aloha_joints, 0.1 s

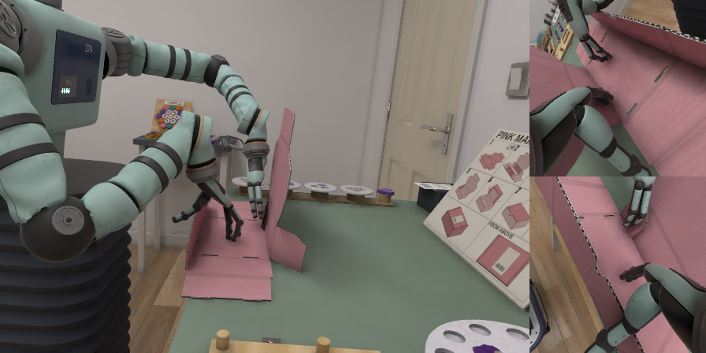R joints 33 19 -41 116 70 -130 83, 373 -49 827, -29 -13 -95, 88 36 -32, 81, tips 13 -26 93, 17 94 102, 3 100 98. L joints 81 56 -92 104 93 -48 -10, 471 133 841, 16 27 -95, -8 96 26, 81, tips 13 22 97, 18 -100 98, 4 -101 99. Torso joints 250. Base. Camera 479 -812 1117, 1 98 -21, 100 1 8
[1.412, 0.973, -1.609, 1.810, 1.626, -0.846, -0.169, 1.00, 0.013, 0.022, 0.097, 0.018, -0.100, 0.098, 0.004, -0.101, 0.099, 0.568, 0.327, -0.710, 2.028, 1.223, -2.274, 1.445, 1.00, 0.013, -0.026, 0.093, 0.017, 0.094, 0.102, 0.003, 0.100, 0.098, 0.250, 0.000, 0.000, 0.000]

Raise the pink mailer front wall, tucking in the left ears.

[1.411, 0.973, -1.608, 1.809, 1.621, -0.844, -0.170, 1.00, 0.013, 0.022, 0.097, 0.018, -0.100, 0.097, 0.004, -0.101, 0.099, 0.562, 0.329, -0.711, 2.008, 1.237, -2.266, 1.430, 1.00, 0.013, -0.024, 0.094, 0.018, 0.087, 0.104, 0.003, 0.098, 0.099, 0.249, 0.000, 0.000, 0.000]
